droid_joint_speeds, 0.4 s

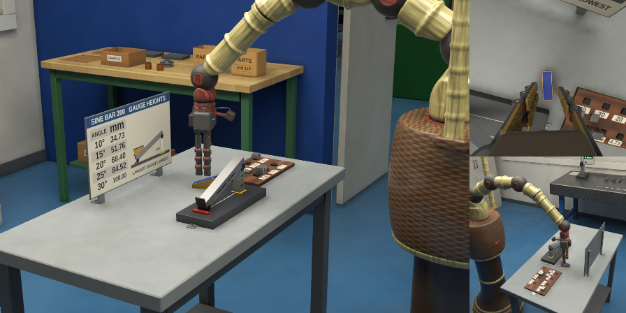R joints -14 58 19 58 0 44 -13, 756 177 70, 0 0 -100, 45 -89 0, 44. Torso joints 417. Camera -655 1822 777, 59 -75 -30, -79 -62 0

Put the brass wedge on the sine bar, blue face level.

[0.00, 0.11, 0.00, -0.07, 0.00, -0.04, 0.00, 0.67, 0.000]
